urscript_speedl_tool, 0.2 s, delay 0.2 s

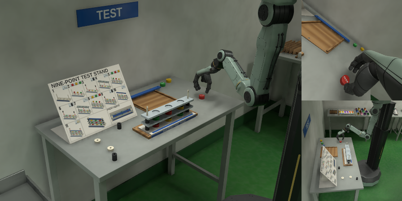R 316 800 1856, 0 100 -1, -69 0 73, 47, tips 20 23 148, 31 89 150, 9 90 149, -13 48 80. Base. Camera 863, 0 43 90, 100 0 0

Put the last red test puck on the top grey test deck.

speedl(in_tool([-0.002, 0.000, 0.061, 0.00, 0.00, 0.00]), a=5)
rq_move(150)
set_thumb([0.000, 0.000, 0.000])
set_index([0.000, 0.000, 0.000])
set_middle([0.000, 0.000, 0.000])
set_ring([0.000, 0.000, 0.000])
set_base([0.000, 0.000, 0.00])
